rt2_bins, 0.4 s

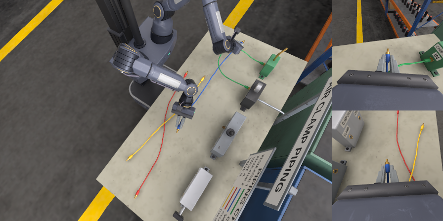R 551 -361 103, 15 -66 -73, -97 -23 0, 12. L 574 261 106, 24 78 -58, 96 -29 0, 12. Base. Camera 713 -547 1062, -26 21 -94, 81 57 -10

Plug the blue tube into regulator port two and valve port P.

0 134 137 168 143 131 184 254 120 103 169 135 127 84 255 128 128 128
